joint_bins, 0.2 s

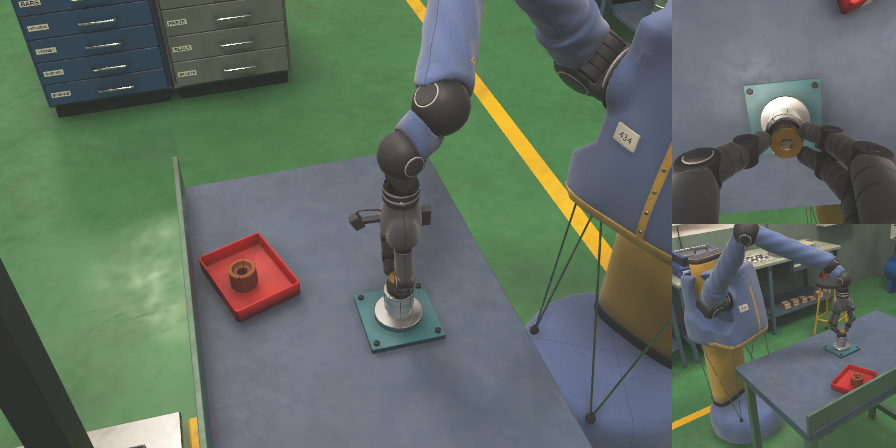R joints 142 7 -142 96 -42 47 -65, 793 -28 977, 0 0 -100, -51 -86 0, 30, tips 0 -26 177, 15 26 178, -15 26 179. Torso joints 466. Base. Camera 1359 667 1886, -40 -64 -66, -82 57 -5

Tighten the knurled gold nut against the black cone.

125 131 133 127 120 126 129 22 128 142 124 128 120 125 128 116 124 129 128 128 128
